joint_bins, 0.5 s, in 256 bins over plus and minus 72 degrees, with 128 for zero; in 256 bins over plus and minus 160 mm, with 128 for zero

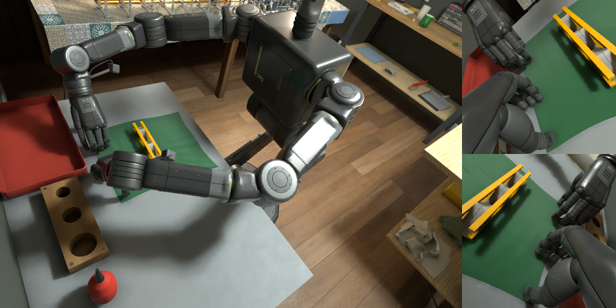R joints 84 25 -73 56 106 -75 -66, 607 -111 15, 0 0 -100, -1 100 0, 52, tips 15 14 124, 21 80 125, 4 80 125, -12 81 122, -27 83 109. L joints 82 20 -70 56 101 -73 -59, 611 64 16, 0 0 -100, -5 100 0, 52, tips 15 -13 125, 21 -80 125, 4 -80 125, -13 -80 122, -27 -83 109. Torso joints 203. Base. Camera 729 494 672, -52 -44 -73, -80 55 24

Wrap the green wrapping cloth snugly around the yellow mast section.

127 128 128 127 128 128 127 137 129 128 129 128 128 128 128 128 128 128 128 128 128 128 128 127 127 128 126 128 128 127 137 128 127 128 128 128 128 128 128 128 128 128 128 128 128 128 128 128 128 128
